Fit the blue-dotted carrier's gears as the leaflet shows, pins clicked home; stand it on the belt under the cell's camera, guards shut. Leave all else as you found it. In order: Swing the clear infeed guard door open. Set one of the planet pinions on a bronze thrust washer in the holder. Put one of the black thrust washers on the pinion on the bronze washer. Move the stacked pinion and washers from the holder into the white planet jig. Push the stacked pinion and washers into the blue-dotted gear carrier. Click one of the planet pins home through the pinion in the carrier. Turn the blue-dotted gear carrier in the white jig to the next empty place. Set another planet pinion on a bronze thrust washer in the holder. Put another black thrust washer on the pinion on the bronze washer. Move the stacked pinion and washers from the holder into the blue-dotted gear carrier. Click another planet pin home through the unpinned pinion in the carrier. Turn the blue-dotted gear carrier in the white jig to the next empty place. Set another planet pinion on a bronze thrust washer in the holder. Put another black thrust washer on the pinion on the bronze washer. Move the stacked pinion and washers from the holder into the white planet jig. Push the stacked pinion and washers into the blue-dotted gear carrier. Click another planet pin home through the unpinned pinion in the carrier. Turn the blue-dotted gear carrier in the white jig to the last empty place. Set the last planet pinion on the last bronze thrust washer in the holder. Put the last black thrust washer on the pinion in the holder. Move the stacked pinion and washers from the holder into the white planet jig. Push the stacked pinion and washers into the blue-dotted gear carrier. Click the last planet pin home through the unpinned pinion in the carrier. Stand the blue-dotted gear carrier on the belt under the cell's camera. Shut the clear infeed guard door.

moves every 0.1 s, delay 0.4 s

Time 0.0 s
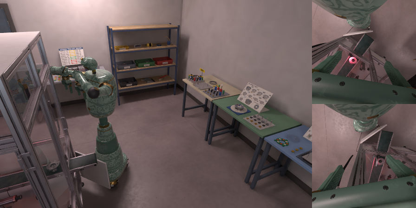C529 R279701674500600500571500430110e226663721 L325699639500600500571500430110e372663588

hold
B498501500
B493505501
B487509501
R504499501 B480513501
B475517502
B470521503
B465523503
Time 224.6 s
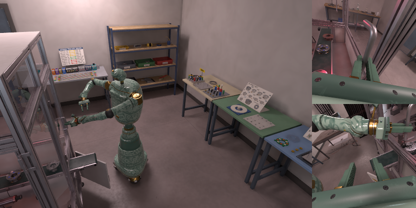C529 R303766688532539414405516472044e298729805 L265777641404528506506500600014e386739632

L530491498
L545488497500501500500
L550487497
L550487498
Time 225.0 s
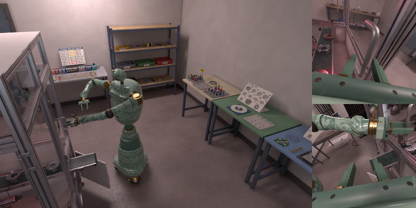C529 R303767688532539414405516472044e298729805 L265777640404528505505500600040e386739632

L549487499
L548486499
L549486498
L538490499e529487485
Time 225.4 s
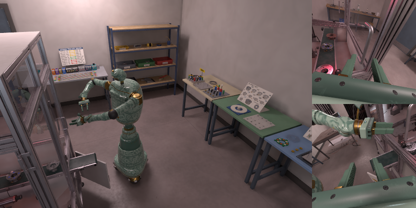C529 R303766687532539414405516472044e298729805 L284772639404528505506500600040e398732617

L518495500
hold
hold
L501500500
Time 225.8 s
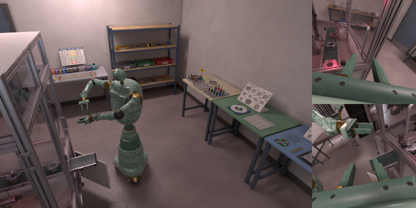C529 R303766688532539414405516472044e298729805 L304767639404528505506500600040e414725605

hold
hold
hold
hold
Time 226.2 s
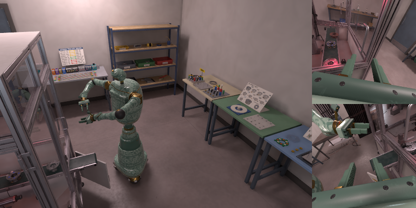C529 R303767688532539414405516472044e298729805 L306766639404528506506500600040e417723604

hold
hold
hold
hold
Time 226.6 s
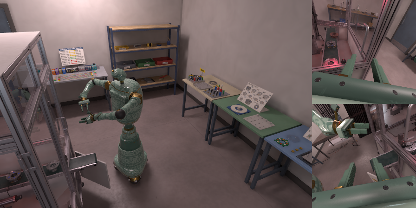C529 R303767688532539414405516472044e298729805 L306766639404528506506500600040e418723604

hold
hold
hold
hold
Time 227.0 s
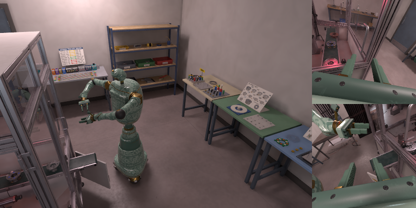C529 R303766688532539414405516472044e298729805 L306766639404528506506500600040e417723604

hold
hold
hold
hold
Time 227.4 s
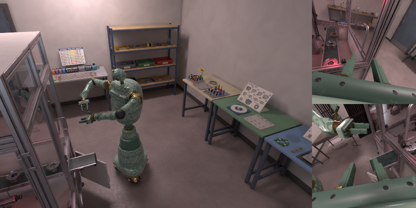C529 R303766688532539414405516472044e298729805 L306766639404528506506500600040e417723604

done
